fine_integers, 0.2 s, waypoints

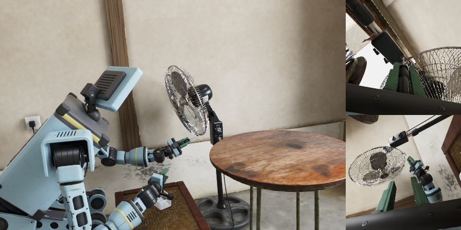R 546 -23 541, 57 82 9, -10 18 -98, 32. L 771 389 553, 95 15 29, -31 65 70, 18. Camera 333 -1392 1176, 19 95 -24, 97 -21 -8
54627,-2287,54065,-13746,5787,-3398,3229,77061,38873,55344,4278,12543,8283,1798

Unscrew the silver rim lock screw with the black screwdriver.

54642,-2287,54061,-13744,5790,-3394,3229,77416,38820,55448,1025,12904,3938,41
